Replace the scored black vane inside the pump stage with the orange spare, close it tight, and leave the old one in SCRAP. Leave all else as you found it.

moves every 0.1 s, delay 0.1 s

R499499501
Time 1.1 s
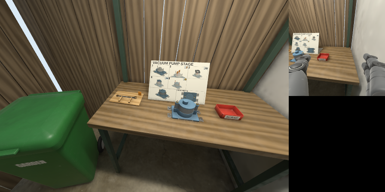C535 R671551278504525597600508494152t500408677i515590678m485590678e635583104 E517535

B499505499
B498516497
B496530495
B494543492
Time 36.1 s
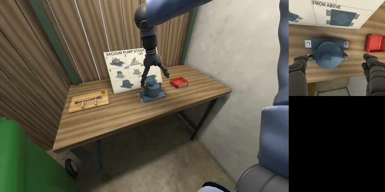C539 R519585401520598509590478537152t500404675i515590678m485590678e592460344 E487539

R510498493t500509504
R510498497
R508495495t500509504
R501492493
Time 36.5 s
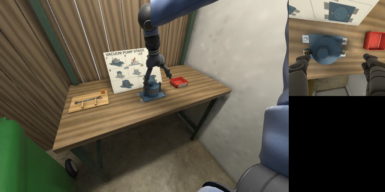C539 R523585399520598508590478538152t500412678i515590678m485590678e596460342 E487539

R486489499t500499500
R474487507t500496498
R479491506t500495498e479497504
hold
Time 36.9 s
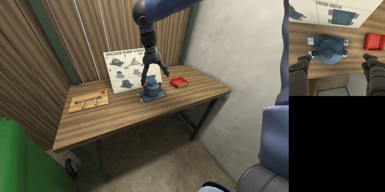C539 R516581400521597508590477537152t500410677i515590678m485590678e589458342 E487539

hold
hold
R499491499500502500500
R497485499500507500500
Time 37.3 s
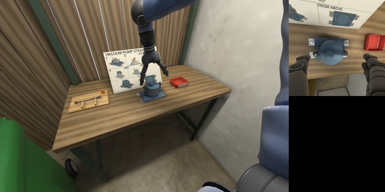C539 R516579400521597508591478536152t500408677i515590678m485590678e588457342 E487539

R497488499500516499500
R499495499500525499500
R499499500500529500500e492506508
R499500500500530500500e486497501
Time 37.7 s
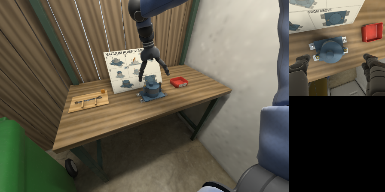C539 R516577400522597501597478503152t500408677i515590678m485590678e586458343 E487539

R499498499500531499500
R498497499499531499500e496507508
R499499500499531500500e501509509
R499499500500531500500e498502502
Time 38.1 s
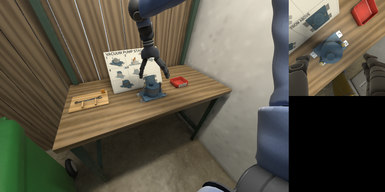C539 R516577400520597490588477457152t500408677i515590678m485590678e583458345 E487539

R499499499500531500500e501502502
R498498498500531500500
R500498499500531500500
R500499500499530500500
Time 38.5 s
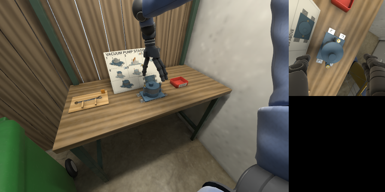C539 R515577400514597482557478421152t500408677i515590678m485590678e587461347 E487539

R500499499499530500500
R499499498500531500500e516509502
R499499498500531500500e515503497
R498497498500531500500
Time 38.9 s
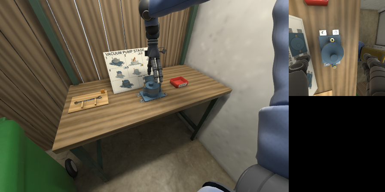C539 R515577400504597478514478404152t500408677i515590678m485590678e594465347 E487539

R499498498500531500500
R501500499500531500500e528520504
R500499499500531501500
R499497498500531501500
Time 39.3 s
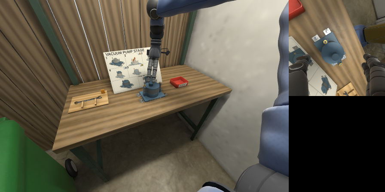C539 R514577400493598479468478408152t500408677i515590678m485590678e607473348 E487539

R499498498499531500500e526519500
R499499498499531500500
R499499498500531500500
R499499497500530500500e524516497
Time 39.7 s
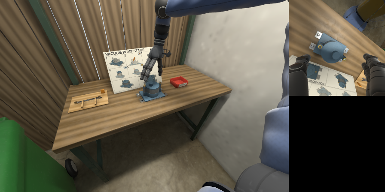C539 R514576400484598485428478434152t500408677i515590678m485590678e618480347 E487539

R499499498500528501500
R499499498500524501500
R499506498500515500500
R499512498
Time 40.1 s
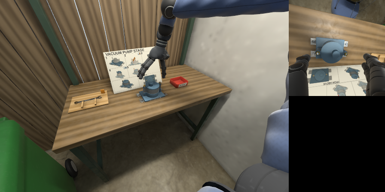C539 R514578399480598491410478462152t500408677i515590678m485590678e624486347 E487539

R498508499500501500500
R499501499
hold
hold
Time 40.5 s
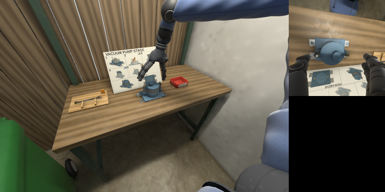C539 R514580399480598491410478463152t500408677i515590678m485590678e625487347 E487539

R491506484500499500500e501502501
R483512472500498500500e501504503
R486511482e498506505
R492507499e497506506
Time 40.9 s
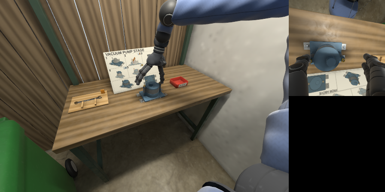C539 R509585393480598491410478462152t500408677i515590678m485590678e624488349 E487539

R500504507e500505503
R505501508
R504501510
R500502513t500498499
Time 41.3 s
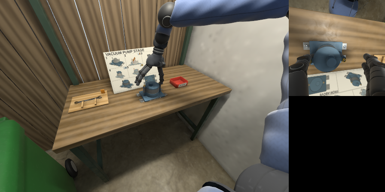C539 R510585396481598491409479464152t500407676i515590678m485590678e623488350 E487539

R494501512
R490499509
R489498503t500505502
R489497500t500507503
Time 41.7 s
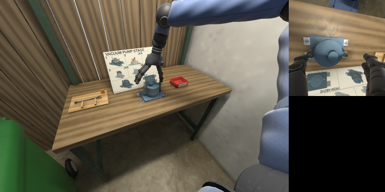C539 R508586400481598491410479462152t500403674i515590678m485590678e620488351 E487539

R491494503t500508504
R496492505t500509504
R508489497500500501500t500505502e511498493
R518487486t500499500e522498486
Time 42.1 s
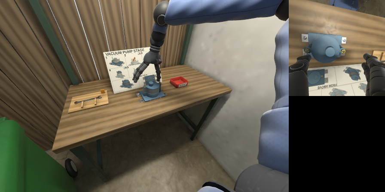C539 R507583401480598491410478462152t500411678i515590678m485590678e620487351 E487539

R512495475t500497499e520503489
R499507473e511507497
R492510487t500499499
R493507502
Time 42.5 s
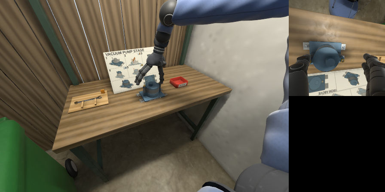C539 R509585393479597492410478462152t500409677i515590678m485590678e624488349 E487539

R499504507
R504502508
R504502511t500498499
R501501513t500497499
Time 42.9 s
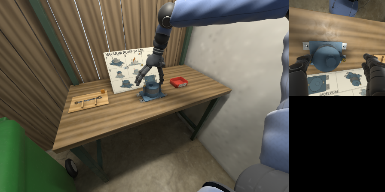C539 R510586396480598491409479464152t500407676i515590678m485590678e623489350 E487539

R494501512
R490499509
R489497503t500505503
R489497500t500506503
